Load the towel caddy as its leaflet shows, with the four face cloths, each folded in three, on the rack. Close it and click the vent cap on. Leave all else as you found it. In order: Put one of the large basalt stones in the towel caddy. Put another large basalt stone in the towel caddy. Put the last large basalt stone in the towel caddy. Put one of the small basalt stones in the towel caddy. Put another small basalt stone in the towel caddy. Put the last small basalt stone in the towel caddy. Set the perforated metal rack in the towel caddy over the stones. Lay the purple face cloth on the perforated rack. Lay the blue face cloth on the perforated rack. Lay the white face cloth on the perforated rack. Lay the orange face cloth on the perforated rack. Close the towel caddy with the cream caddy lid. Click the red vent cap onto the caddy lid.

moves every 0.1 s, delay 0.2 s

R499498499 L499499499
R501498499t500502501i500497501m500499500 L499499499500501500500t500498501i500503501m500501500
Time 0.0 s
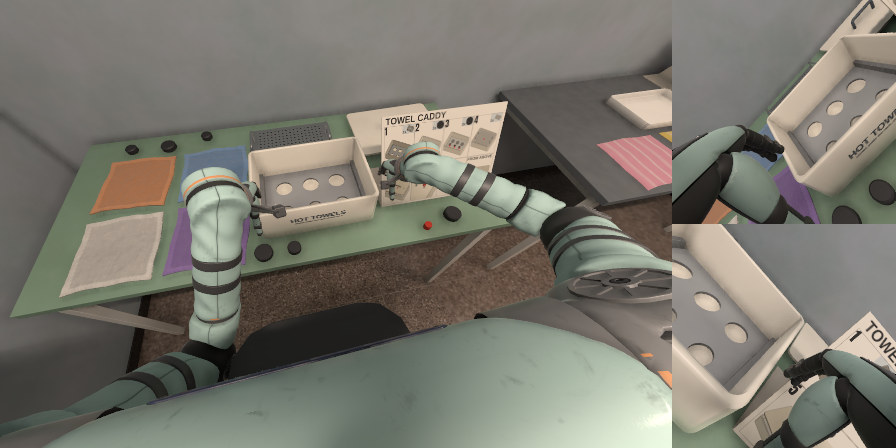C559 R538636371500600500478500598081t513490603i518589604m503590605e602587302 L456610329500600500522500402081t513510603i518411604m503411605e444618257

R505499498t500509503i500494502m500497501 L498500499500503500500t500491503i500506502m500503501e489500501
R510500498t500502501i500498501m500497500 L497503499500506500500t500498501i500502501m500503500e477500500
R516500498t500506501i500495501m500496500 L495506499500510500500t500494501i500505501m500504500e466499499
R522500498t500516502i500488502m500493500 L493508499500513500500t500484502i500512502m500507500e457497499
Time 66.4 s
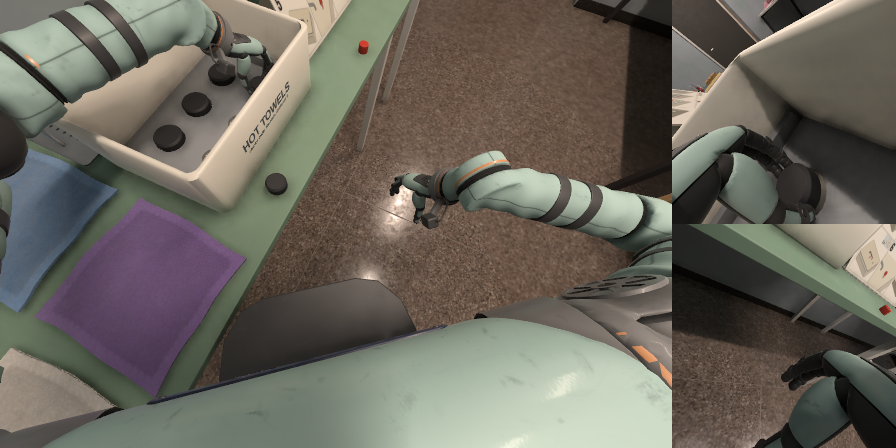C571 R546622307504598481454519587073t512497604i518582605m503582606e625570271 L463604372500600500438500422037t512488605i518437605m504438605e411551291

hold
Lt501485498
L500497499
hold
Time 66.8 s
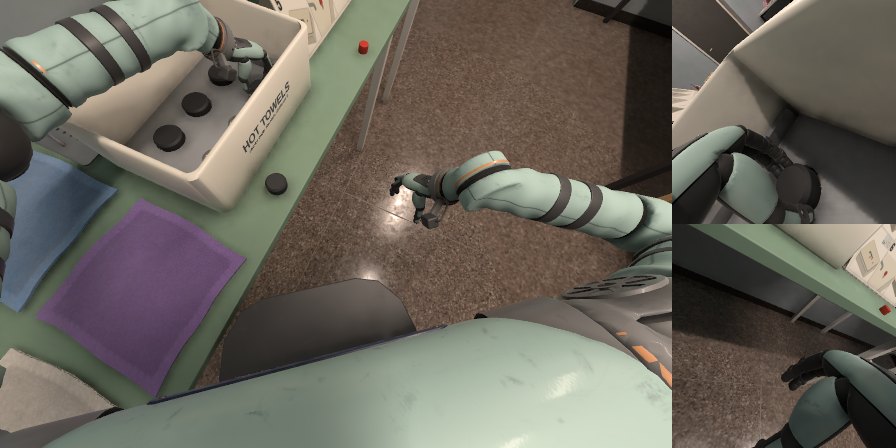C571 R546622307504598481454519587073t512497604i518582605m503582606e625570271 L463605372500600500438500422037t512488605i518437605m504438605e411552291

Lt501493499i500504499m500503499
Lt499500500i500501500m500501500
Lt500501500i500499500m500499500
Lt500501500i500498500m500498500
Lt500501500i500497500m500497500
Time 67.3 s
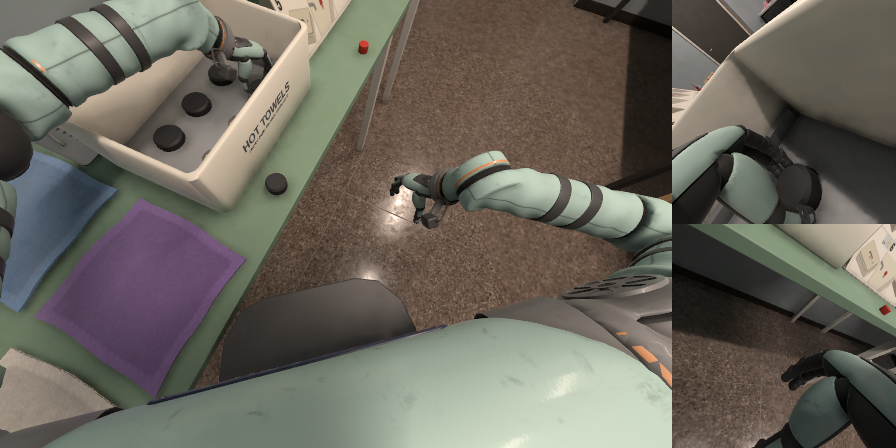C571 R546622307504598481454519587073t512497604i518582605m503582606e625570271 L463605372500600500438500422040t512490605i518437605m503438605e411552292

Lt500502500i500497500m500497500
Lt500507500i500491500m500490500
hold
Lt501504500
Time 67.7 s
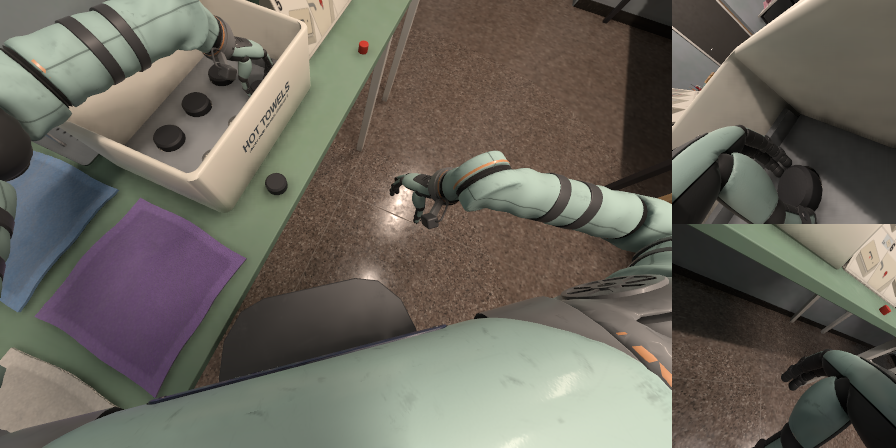C571 R546622307504598481454519587073t512497604i518582605m503582606e625570271 L463605372500600500438500422047t512492605i518432605m503433605e411552292

Li500497500m500497500
hold
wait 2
L499493498t500503500i500496500m500496500
L499486498
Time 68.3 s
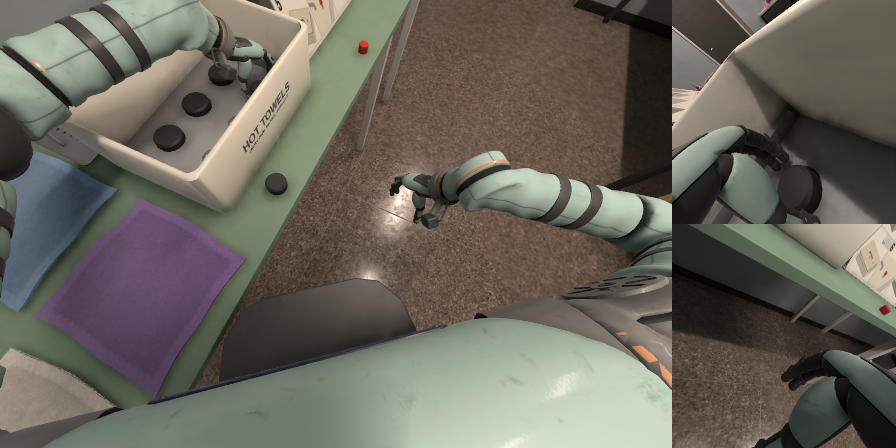C571 R546622307504598481454519587073t512497604i518582605m503582606e625570271 L463605372500600500438500422058t513496605i518425605m503426605e411552292

L499475498t500503500i500497500
L499465498
L498456498
L497450498
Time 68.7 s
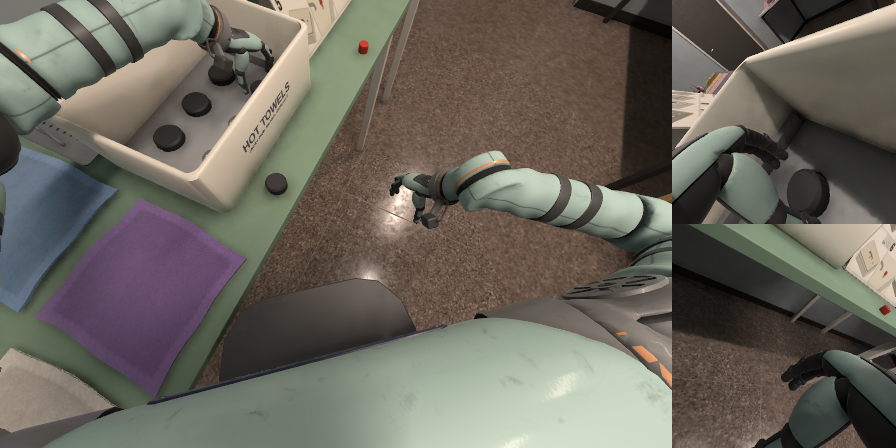C571 R546622307504598481454519587073t512497604i518582605m503582606e625570271 L462597372500600500438500422064t513499605i518422605m503422605e409547291

L495449496
L491453492500498500500
L479465483500494500500e479477487
L469478473500491500500
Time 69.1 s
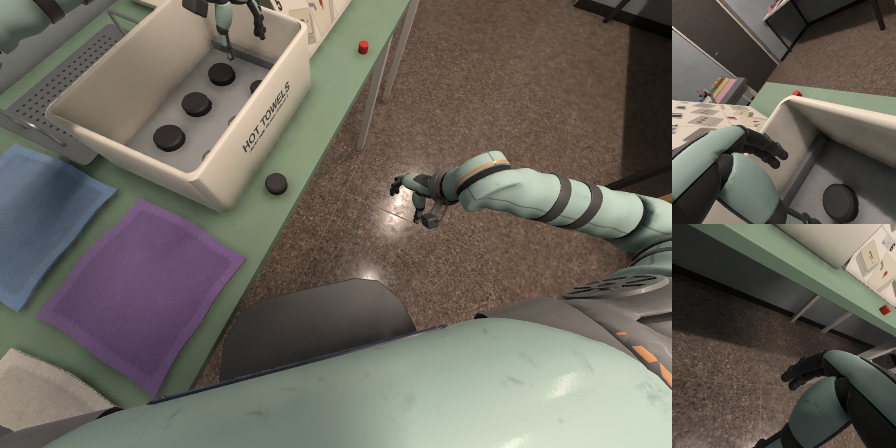C571 R546622307504598481454519587073t512497604i518582605m503582606e625570271 L461577371500600500438500421065t513500605i518422605m503422605e407536290

L463488468499490499500
L460494467499489499500
L460498467499488500500
L461498467499489500500
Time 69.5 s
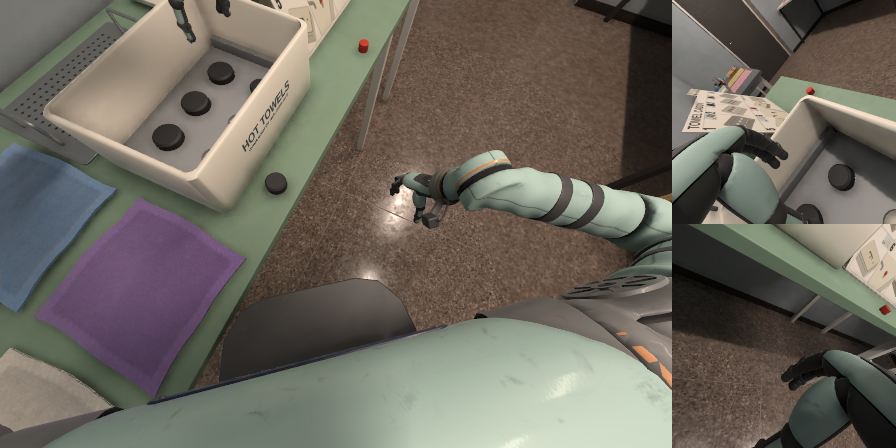C571 R546622307504598481454519587073t512497604i518582605m503582606e625570271 L447568360500600501450501414065t513500605i518422605m503422605e391529277

L461498467499489500500
L461498467499488500500
L461498467499488500500
L460498467500489500500
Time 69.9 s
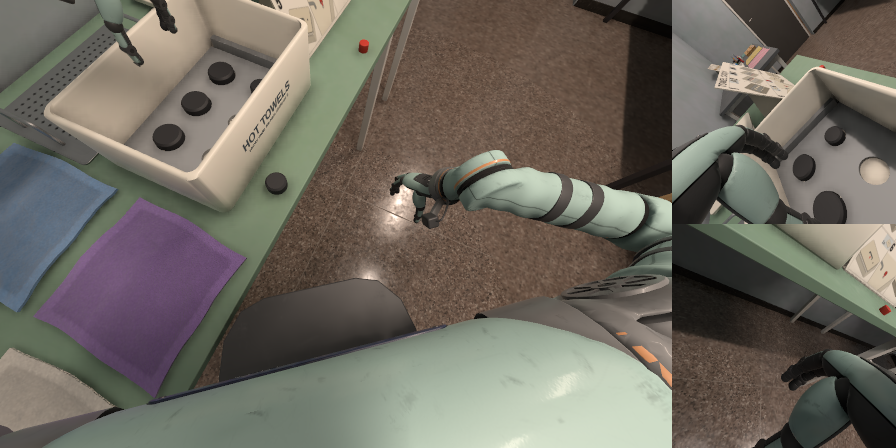C571 R546622307504598481454519587073t512497604i518582605m503582606e625570271 L430567346500600500466500406065t513500605i518422605m503422605e378526260

L460499467499488500500
L460499468499487500500
L460501469499486500500
L460503469499485500500
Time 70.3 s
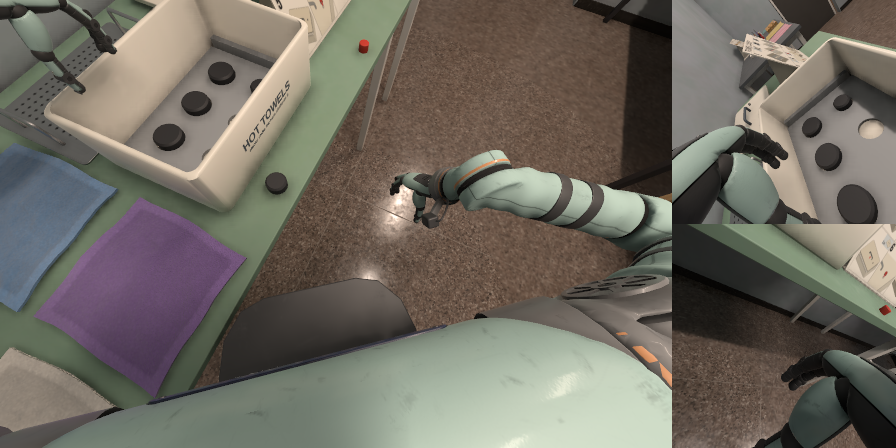C571 R546622307504598481454519587073t512497604i518582605m503582606e626570271 L412567332501600500484501401065t513500605i518422605m503422605e371523241

L460504469499484501500
L460503470500483501500
L460503470500483500500
L461504470499484500500
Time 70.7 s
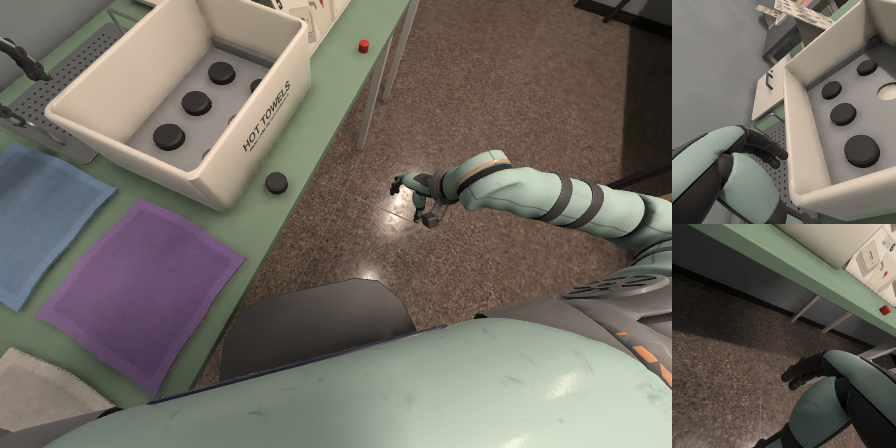C571 R546622307504598481454519587073t512497604i518582605m503582606e626570271 L394568318500600500508500400065t513500605i518422605m503422605e370520223

L461504470499484500500
L460504470500484500500
L460504470500483500500
L460503470499483501500e506497479
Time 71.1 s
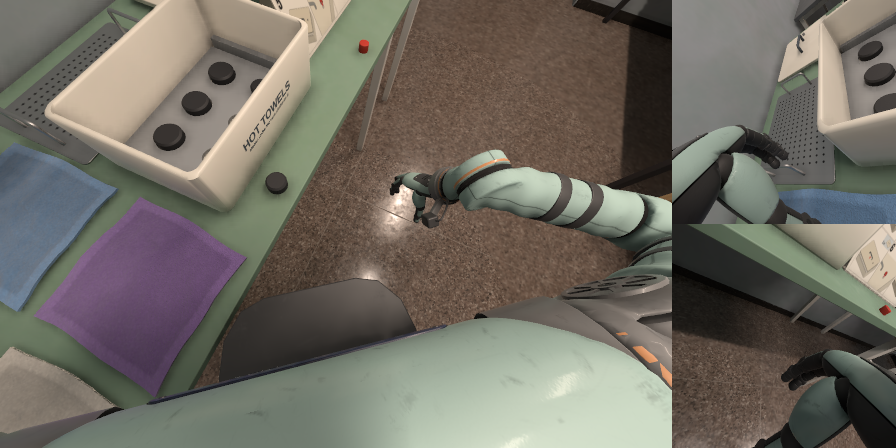C571 R546622307504598481454519587073t512497604i518582605m503582606e625570272 L376571305501600500532500405065t513500605i518422605m503422605e373516208

L460503470499484501500
L461504470500484501500
L461504470500483500500
L461503471500483500500
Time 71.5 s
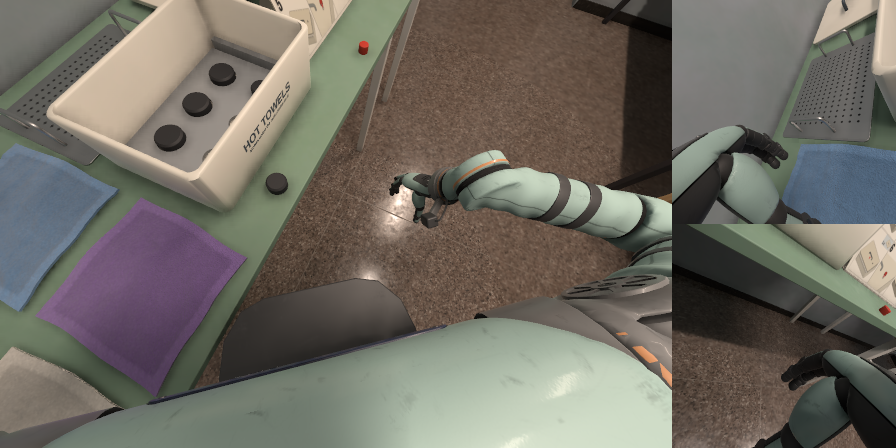C571 R546622308504598481454519587073t512497604i518582605m503582606e625571272 L358574293500600500555500417065t513500605i518422605m503422605e376515199

L460503471499484501500
L460503470499484501500e503500494
L461505470500484501500e502502495
L461505470500485501500
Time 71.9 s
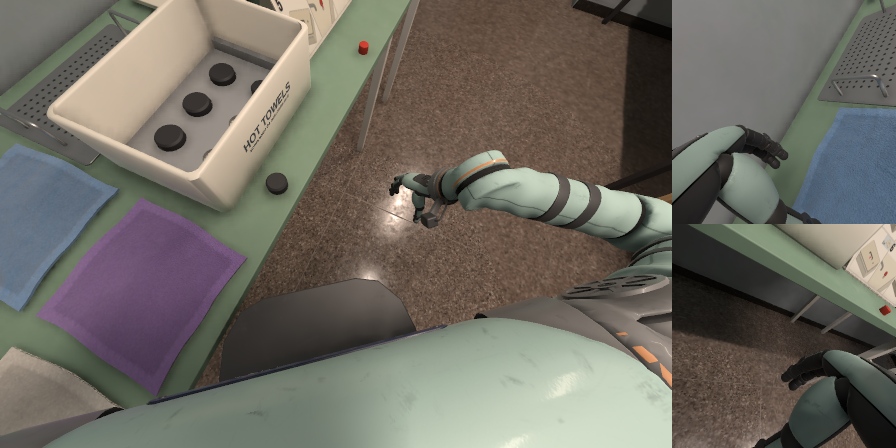C571 R546622308504598481454519587073t512497604i518582605m503582606e625570272 L340576280501600500575499433065t513500605i518422605m503422605e379513195

L461506471500486500500
L461507471500487500500
L461507471500487501500
L461507472499488501500
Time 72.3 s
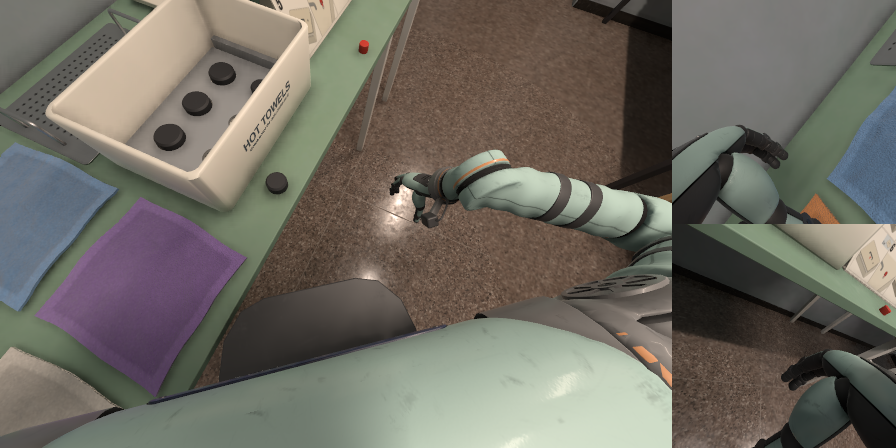C571 R546622308504598481454519587073t512497604i518582605m503582606e625570272 L322579267501600500588499452065t513500605i518422605m503422605e379513194

L461508472499488501500
L460508472500487501500
L460507472500487501500
L461508472500488500500
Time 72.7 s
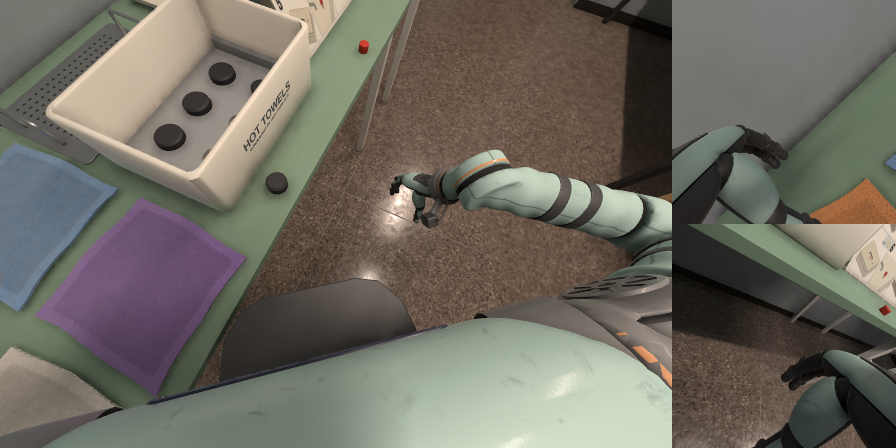C571 R546622308504598481454519587073t512497604i518582605m503582606e625570272 L304583254501600500595499470065t513500605i518422605m503422605e376515199

L461510472500488500500
L462512473500489501500
L469517479500493501500
L477521485499497501500
